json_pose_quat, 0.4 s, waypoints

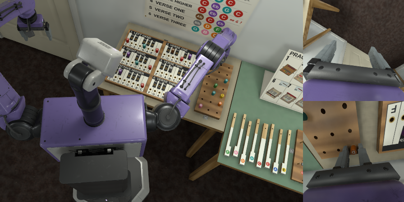R 504 -606 41, 0 0 -100, 41 91 0, 28. L 521 271 254, 0 0 -100, 0 100 0, 94. Base. Camera -269 -92 1290, 40 -11 -91, -8 -99 8
{"right": {"position": [0.504, -0.606, 0.041], "rotation": [0.000, 0.208, 0.978, 0.000], "gripper": 0.028}, "left": {"position": [0.521, 0.271, 0.254], "rotation": [0.001, 0.000, 1.000, 0.000], "gripper": 0.094}, "base": [0.000, 0.000, 0.000]}

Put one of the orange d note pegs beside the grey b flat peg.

{"right": {"position": [0.504, -0.607, 0.048], "rotation": [-0.006, 0.209, 0.978, 0.002], "gripper": 0.008}}
